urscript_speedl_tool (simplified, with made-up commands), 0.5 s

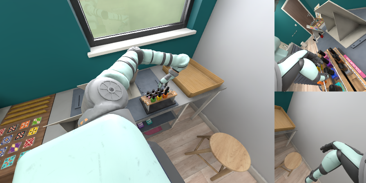R 506 115 -16, 0 100 0, 86 0 50, 81, tips 13 -10 103, 18 89 104, 3 90 105. L 155 493 445, 0 100 0, 86 0 50, 30, tips 13 -18 105, 18 -61 106, 4 -61 106. Base. Head 60 48. Camera 673, -4 76 64, 100 6 0

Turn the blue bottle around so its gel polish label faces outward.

right: speedl(in_tool([0.000, 0.000, 0.000, 0.00, 0.00, 0.00]), a=5)
right: rq_move(0)
right: set_thumb([0.000, 0.000, 0.000])
right: set_index([0.000, 0.000, 0.000])
right: set_middle([0.000, 0.000, 0.000])
left: speedl(in_tool([0.001, 0.000, 0.040, 0.00, -0.01, 0.01]), a=5)
left: rq_move(161)
left: set_thumb([0.000, 0.000, 0.000])
left: set_index([0.000, 0.000, 0.000])
left: set_middle([0.000, 0.000, 0.000])
set_base([0.000, 0.000, 0.000])
set_head([0.00, 0.00])
